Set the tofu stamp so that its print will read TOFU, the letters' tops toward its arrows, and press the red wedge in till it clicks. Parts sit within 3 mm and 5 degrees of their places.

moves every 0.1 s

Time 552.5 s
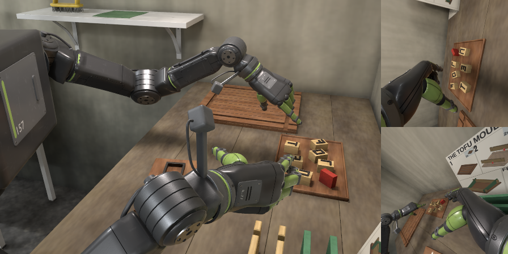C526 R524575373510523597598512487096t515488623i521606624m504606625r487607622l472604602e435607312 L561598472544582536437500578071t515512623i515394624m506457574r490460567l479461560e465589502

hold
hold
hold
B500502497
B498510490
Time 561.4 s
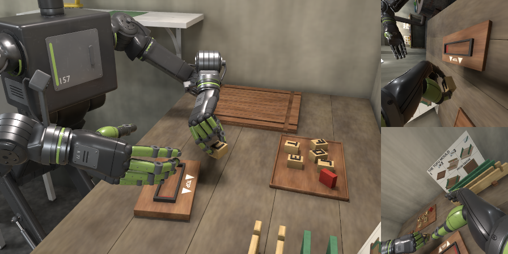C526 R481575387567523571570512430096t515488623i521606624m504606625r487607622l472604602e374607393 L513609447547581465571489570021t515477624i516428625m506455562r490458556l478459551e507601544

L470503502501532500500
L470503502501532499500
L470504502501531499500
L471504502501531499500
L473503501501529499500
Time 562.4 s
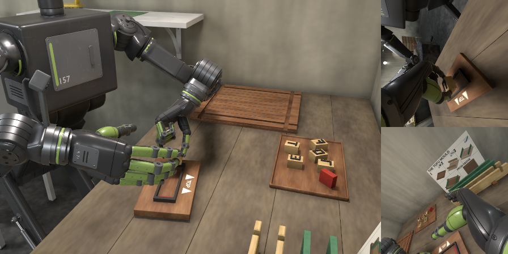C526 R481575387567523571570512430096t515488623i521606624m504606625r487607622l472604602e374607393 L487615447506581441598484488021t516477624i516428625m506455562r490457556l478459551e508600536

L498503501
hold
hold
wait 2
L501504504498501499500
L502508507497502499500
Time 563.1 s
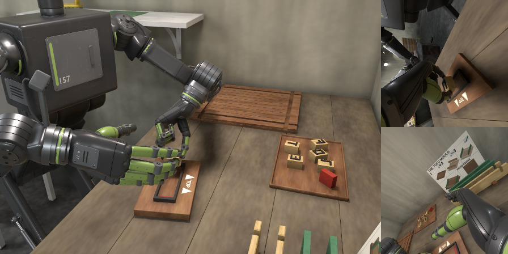C526 R481575387567523571570512430096t515488623i521606624m504606625r487607622l472604602e374607393 L487616447505580441598484486021t516477624i516428625m506455562r490457556l478459551e507601537

L501509506497501500500
L500508503
L499507501
L499505501
L498503501
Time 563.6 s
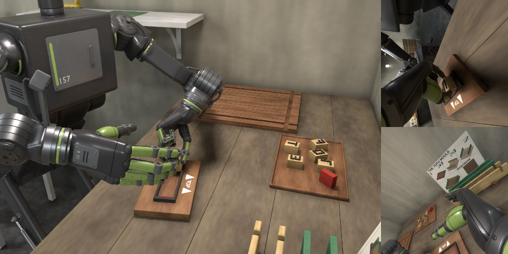C526 R481575387567523571570512430096t515488623i521606624m504606625r487607622l472604602e374607393 L488620448504579439598484486021t516477624i516428625m506455562r490457556l478459551e506603540

L497502502
L498501502501500503500
L500501502501500507500
L501502502501500508500
L502504502501500508500
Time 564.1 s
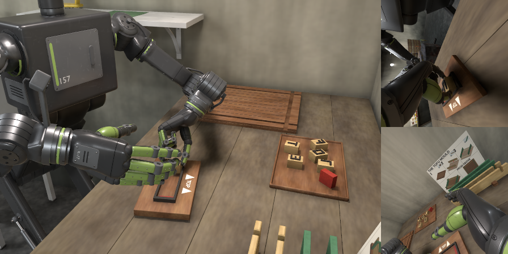C526 R481575387567523571570512430096t515488623i521606624m504606625r487607622l472604602e374607393 L488622449498580440599492486021t516478625i516429625m506455562r490457556l478459551e505604540

L502504503501500507500
L502503504501500505500
L501502505
L501502505
hold
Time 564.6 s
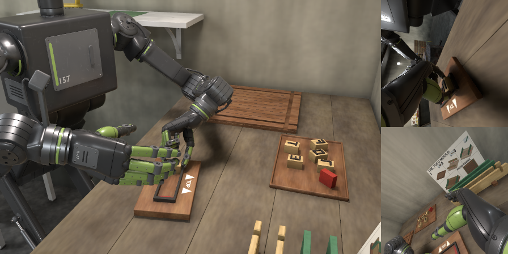C526 R481575387567523571570512430096t515488623i521606624m504606625r487607622l472604602e374607393 L488623450492580440599499486021t515478625i516429625m506455562r490457556l478459551e504605541

hold
hold
L500499501500500500500
hold
hold
hold
L500499501
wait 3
Lt503485497i501514497
Lt501496499i500504499
Lt500501500i500499500
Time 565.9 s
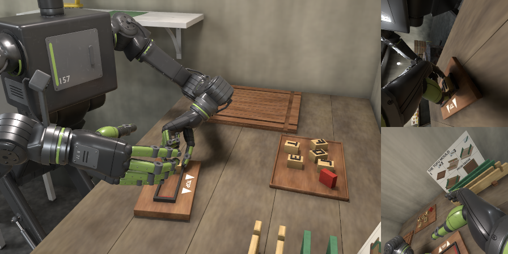C526 R481575387567523571570512430096t515488623i521606624m504606625r487607622l472604602e374607393 L488623450492580440599499486022t516478625i516428625m506455562r490457556l478459551e504605541

Lt500503500i501497500
Lt500506500i501495500m500500501r500500501
L499499501t500506500i500495500m500501505r500501502l500501504
Lt500503500i499498500m500501506r500502506l500501503
Lm500500506r500501504l500502506
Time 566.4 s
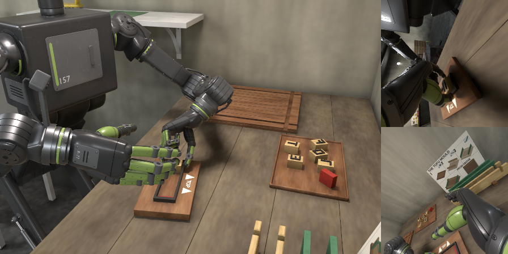C526 R481575387567523571570512430096t515488623i521606624m504606625r487607622l472604602e374607393 L488623450492580440599499486030t515485625i516422625m506456567r490458559l478459554e504605541

L500498501t500502500i499498500m500500506r500503504
L500493501m500501505r500502504l501501504
L501487502500499500500m500501504
L504481503502496500500
L509478504504490500500r500499501
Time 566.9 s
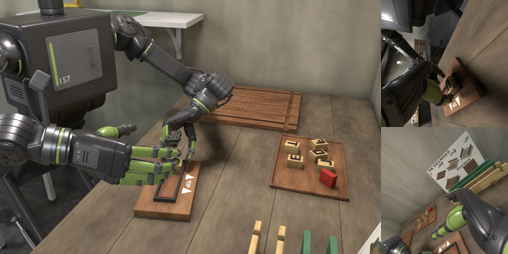C526 R481575387567523571570512430096t515488623i521606624m504606625r487607622l472604602e374607393 L489618451493581441599500489033t515486625i515420625m506456574r490461564l479461559e506603541

L517483506505482500500r500499501
L523492508507476500500r500499501
L526495509509473501500
L528495508509472502500
L529495508509471503500
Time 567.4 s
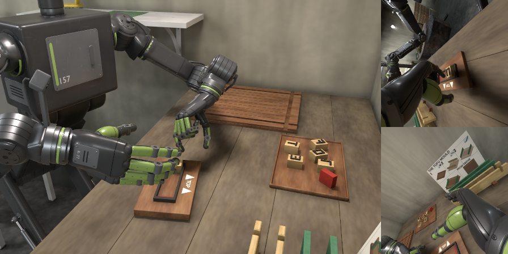C526 R481575387567523571570512430096t515488623i521606624m504606625r487607622l472604602e374607393 L503613455515588455595500532033t515486625i515420625m506456574r490460565l479461559e508598548

L529495508509470504500
L530494508508471505500
L530495508507471505500
L531496509507470506500
L531496509506470507500
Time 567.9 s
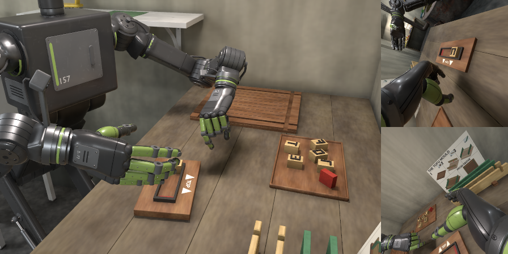C526 R481575387567523571570512430096t515488623i521606624m504606625r487607622l472604602e374607393 L520611460523595481563500577033t515486625i515420625m506456574r490460565l479461559e510594552

L531496509505471508500
L530497509504471508500
L531498509503471508500
L531498509502471509500
L531499509501471509500
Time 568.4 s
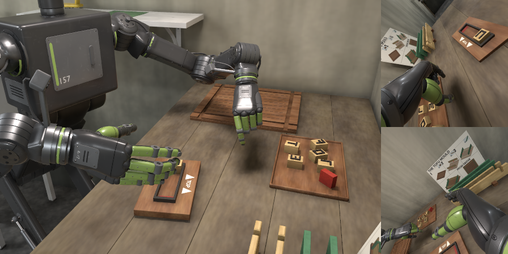C526 R481575387567523571570512430096t515488623i521606624m504606625r487607622l472604602e374607393 L537611465512599498513500599033t515486625i515420625m506456574r490460565l479461559e512591553

L532500510500471509500
L532500510499471509500
L531501510498471508500
L531502511497471508500
L531503512496471508500
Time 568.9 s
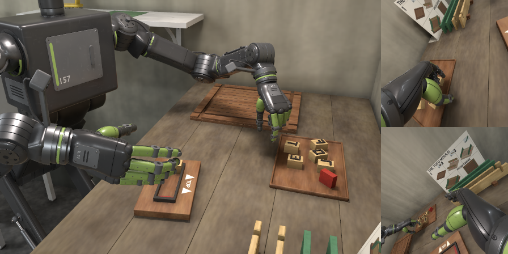C526 R481575387567523571570512430096t515488623i521606624m504606625r487607622l472604602e374607393 L554612470494600497459500591033t515486625i515420625m506456574r490460565l479461559e512591554

L531503511495471507500
L531504511495470507500
L530505511494471506500
L530505512493471505500
L529505512492471504500
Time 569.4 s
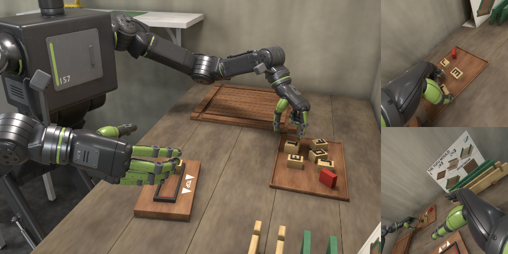C526 R481575387567523571570512430096t515488623i521606624m504606625r487607622l472604602e374607393 L571614476487597480417500556033t515486625i515420625m506456574r490460565l479461559e511592554

L529505512491470503500
L529505511491470503500
L528506511491471502500
L525505510492474500500
L522504509493476499500
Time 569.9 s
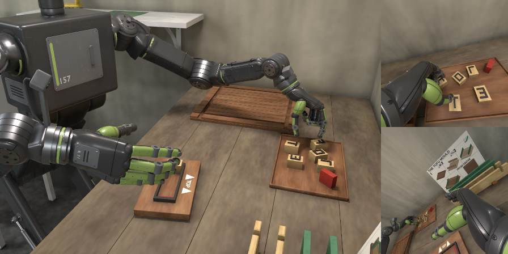C526 R481575387567523571570512430096t515488623i521606624m504606625r487607622l472604602e374607393 L588617481498591459400500505033t515486625i515420625m506456574r490460565l479461559e509596552

L518503507494480499500
L514502506495484499500
L509501504497489499500
L505501503498493499500
L502500501
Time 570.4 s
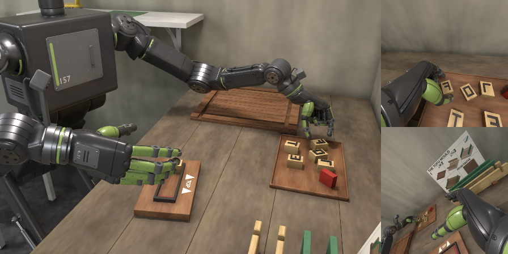C526 R481575387567523571570512430096t515488623i521606624m504606625r487607622l472604602e374607393 L595619484511588453402501479033t515486625i515420625m506456574r490460565l479461559e509598549

L500499500
L499498500500500500500
hold
hold
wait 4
L501501500500503500500
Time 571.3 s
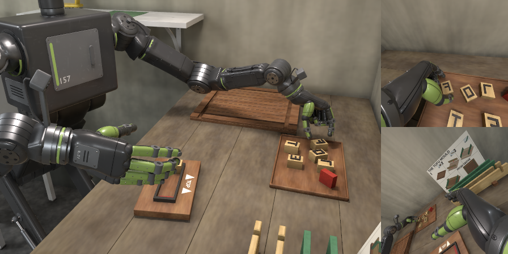C526 R481575387567523571570512430096t515488623i521606624m504606625r487607622l472604602e374607393 L596619483511587453402500479033t515486625i515420625m506456574r490460565l479461559e509598549

L503503500500505500500
L502507500500504500500
L500511501
L499512500
L499510500
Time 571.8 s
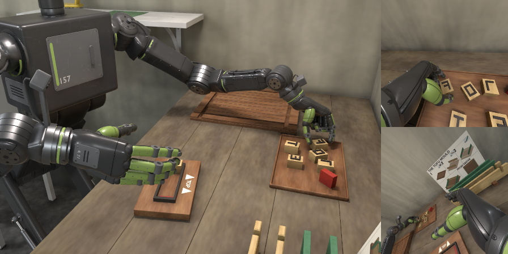C526 R481575387567523571570512430096t515488623i521606624m504606625r487607622l472604602e374607393 L597625483508588452401500483033t515486625i515420625m506456574r490460565l479461559e508599548

L499505500
hold
hold
Lt500495500i500505500
hold
Lt500495500i500505500
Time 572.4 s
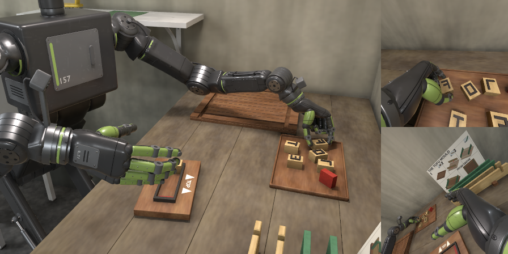C526 R481575387567523571570512430096t515488623i521606624m504606625r487607622l472604602e374607393 L597626483508588452401500483027t515483625i515424625m506456574r490460565l479461559e508599548

Lt500496500i500505500
Lt500496500i500505500
Lt500496500i500505500
Lt500497499
Lt500490498i501511498m500500498r500500499l500500499
Lt501482496i502518495m500500497r500500497l500500497
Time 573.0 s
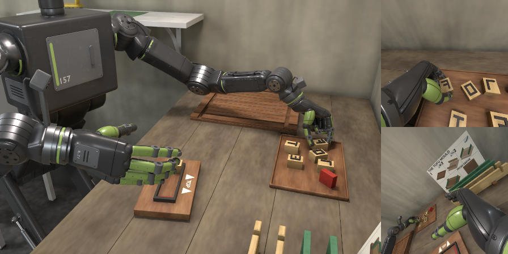C526 R481575387567523571570512430096t515488623i521606624m504606625r487607622l472604602e374607393 L597626483508588452401500483022t515479624i515428626m506457574r490460565l479461559e508599548

Lt502480495i503520494m500500497l501500497
Lt502478495i503521494m500500497r500500497
L499497500i503520495m500500497r500500497l501499498
L499491500m500500497l500500498
L499483500m500500497r499500497l500500498
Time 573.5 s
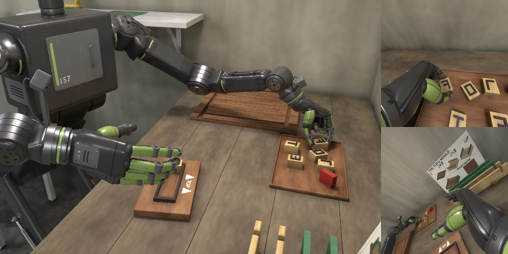C526 R481575387567523571570512430096t515488623i521606624m504606625r487607622l472604602e374607393 L597625483508588452401500483020t515478624i516429626m506456568r491460561l479460555e508599548

L496474499m500500497l500500498
L489469497500501500500i502521494m500500497r500499497l500499498e505491505
L472473490500503499500
L456481484500504498500t502479495m500499498r500499498l500499498
L446487479500504498500
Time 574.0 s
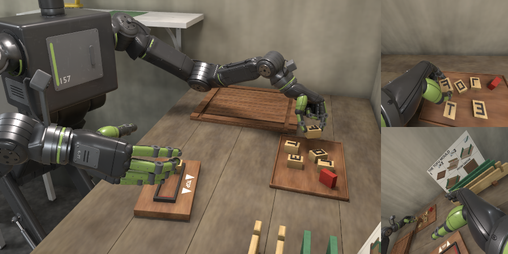C526 R481575387567523571570512430096t515488623i521606624m504606625r487607622l472604602e374607393 L586612479508587452401502486020t515478624i515429625m506456564r490459557l479460552e508598552

L442489478500504498500
L441491477500505498500m500499499r500498499l500499499
L441491477500505498500
L441492477500505499500e494509494
L441495477500505499500
